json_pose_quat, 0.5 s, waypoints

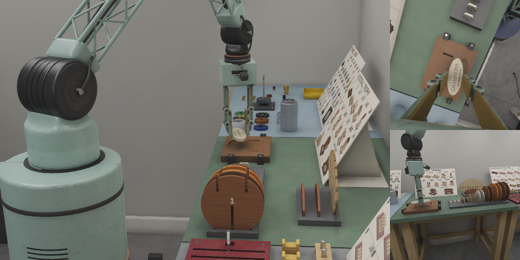R 727 -381 69, 0 0 -100, -22 98 0, 47. Base. Camera -1321 -517 700, 95 13 -29, 13 -99 -3
{"arm": {"position": [0.727, -0.381, 0.069], "rotation": [0.001, -0.110, 0.994, -0.002], "gripper": 0.047}, "base": [0.000, 0.000, 0.000]}

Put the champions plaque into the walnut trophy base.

{"arm": {"position": [0.722, -0.367, 0.058], "rotation": [0.001, 0.002, 1.000, 0.001], "gripper": 0.038}}
